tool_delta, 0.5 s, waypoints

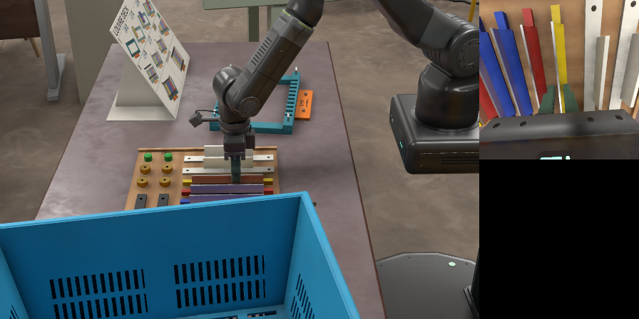R -29 911 1407, 0 100 0, 1 0 100, 15. Base. Camera 951, -1 53 85, 100 2 0

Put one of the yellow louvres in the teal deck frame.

R500500500500500500485 B499500500
